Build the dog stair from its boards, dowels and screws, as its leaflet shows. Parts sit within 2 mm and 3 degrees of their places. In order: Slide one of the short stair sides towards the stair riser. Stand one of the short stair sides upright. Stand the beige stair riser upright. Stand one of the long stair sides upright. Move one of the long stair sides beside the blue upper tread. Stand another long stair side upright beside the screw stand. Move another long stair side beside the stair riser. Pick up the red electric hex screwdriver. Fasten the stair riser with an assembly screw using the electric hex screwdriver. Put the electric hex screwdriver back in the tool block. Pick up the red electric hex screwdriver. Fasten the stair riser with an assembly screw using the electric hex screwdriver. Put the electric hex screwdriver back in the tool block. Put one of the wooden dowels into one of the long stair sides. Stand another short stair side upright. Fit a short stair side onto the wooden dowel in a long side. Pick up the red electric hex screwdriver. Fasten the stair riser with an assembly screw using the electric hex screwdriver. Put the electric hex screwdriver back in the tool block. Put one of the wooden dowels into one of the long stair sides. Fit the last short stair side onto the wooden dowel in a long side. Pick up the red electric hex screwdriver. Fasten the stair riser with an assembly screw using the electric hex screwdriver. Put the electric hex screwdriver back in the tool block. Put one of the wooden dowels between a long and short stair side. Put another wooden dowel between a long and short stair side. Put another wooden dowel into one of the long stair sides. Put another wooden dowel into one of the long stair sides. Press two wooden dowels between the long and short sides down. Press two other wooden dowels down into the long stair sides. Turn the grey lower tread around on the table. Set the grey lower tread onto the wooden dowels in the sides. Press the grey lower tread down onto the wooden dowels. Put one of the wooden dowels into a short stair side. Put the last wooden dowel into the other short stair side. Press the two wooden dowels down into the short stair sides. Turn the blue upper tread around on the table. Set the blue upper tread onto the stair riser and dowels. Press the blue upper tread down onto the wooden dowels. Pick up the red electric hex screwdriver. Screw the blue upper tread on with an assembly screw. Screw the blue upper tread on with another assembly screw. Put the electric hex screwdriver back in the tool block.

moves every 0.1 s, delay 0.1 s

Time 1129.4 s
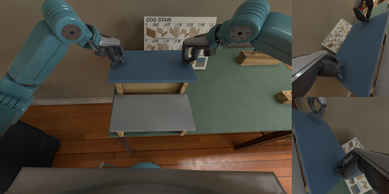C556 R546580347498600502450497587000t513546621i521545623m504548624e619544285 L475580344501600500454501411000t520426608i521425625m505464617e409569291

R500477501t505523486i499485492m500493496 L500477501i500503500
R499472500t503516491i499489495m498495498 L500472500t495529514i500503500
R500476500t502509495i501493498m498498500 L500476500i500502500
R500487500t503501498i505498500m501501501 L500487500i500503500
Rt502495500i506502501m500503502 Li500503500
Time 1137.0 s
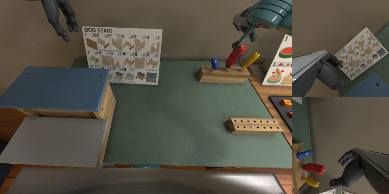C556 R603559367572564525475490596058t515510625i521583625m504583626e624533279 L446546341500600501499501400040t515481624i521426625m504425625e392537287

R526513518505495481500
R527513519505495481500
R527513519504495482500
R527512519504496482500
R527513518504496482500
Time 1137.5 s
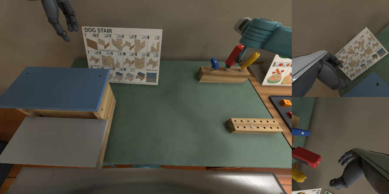C556 R617565377586536536464493593058t515510625i521583625m504583626e625538278 L446546341500600501499501400040t515481624i521426625m504425625e392537287

R527513518505495482500
R526513518505495482500e497508501
R524511517504495484500
R520509514503496487500
R512507508502498492500
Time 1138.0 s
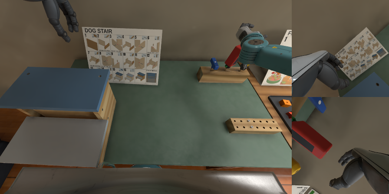C556 R631570387590505544456499590058t515510625i521583625m504583626e623543280 L446547342500600501499501400040t515481624i521426625m504425625e392538287

R504502503
hold
R500499500
hold
hold
R499509500
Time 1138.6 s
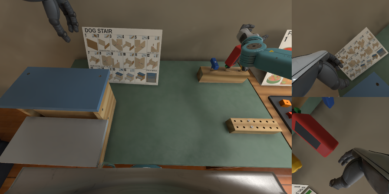C556 R633571389589500545455500589058t515510625i521583625m504583626e622545280 L446547342500600501499501400040t515481624i521426625m504425625e392538287

R498517500
R499520500
R500516500
R500509500
hold
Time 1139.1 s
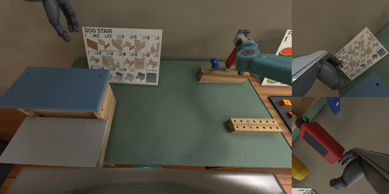C556 R633579389589500545455500589058t515510625i521583625m504583626e621549281 L446547342500600501499501400040t515481624i521426625m504425625e392538287

R500500500
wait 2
R500501500
R500504500
R500506500
R500506500
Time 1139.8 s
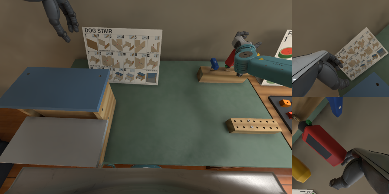C556 R633580389589500545455500589058t515510625i521583625m504583626e620550282 L446547342500600501499501400040t515481624i521426625m504425625e392538287

R500506500499500500500
R500506500
R500506500
R500506500
R500505500
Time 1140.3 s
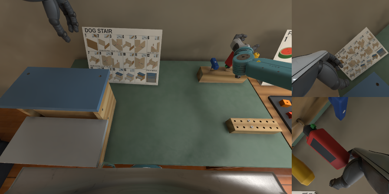C556 R633583389589500545455500589058t515510625i521583625m504583626e620551282 L446547342500600501499501400040t515481624i521426625m504425625e392538287

hold
hold
hold
R500512500
R500524500
R500531500e490513506
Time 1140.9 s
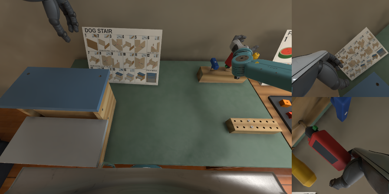C556 R633585389589500545455500589058t515510625i521583625m504583626e619552282 L446547342500600501499501400040t515481624i521426625m504425625e392538287

R500531500e488513507
R501530500
R502528500
R504521502
R505514503
